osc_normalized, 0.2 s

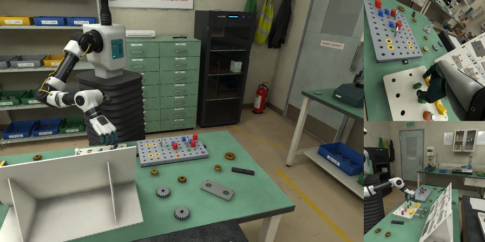R 448 -404 72, 0 0 -100, 100 1 0, 22, tips 15 21 124, 15 73 125, 7 43 74, -10 40 66, -21 39 60. Base. Camera 1183 -925 624, -51 74 -45, 82 58 3

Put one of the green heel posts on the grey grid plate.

[-0.005, -0.003, -0.121, 0.000, 0.000, 0.000, 0.70, 0.001, 0.030, 0.000, -0.001, -0.033, -0.003, 0.000, 0.000, 0.000, 0.000, 0.000, 0.000, 0.000, 0.000, 0.000, 0.000, 0.000, 0.000]
